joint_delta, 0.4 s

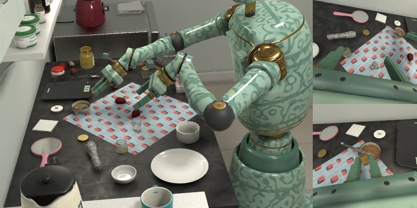R joints 74 25 -64 82 45 -57 -126, 741 -94 88, 78 29 -56, 35 -94 0, 20. L joints 89 51 -73 132 70 -100 -79, 562 172 187, 76 -10 -65, -13 -99 0, 101. Torso joints 205. Base. Camera 565 1678 1016, -4 -87 -49, -100 6 -3

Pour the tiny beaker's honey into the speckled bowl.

R512474505445479500513495 L500500500500500501499500 B500500500
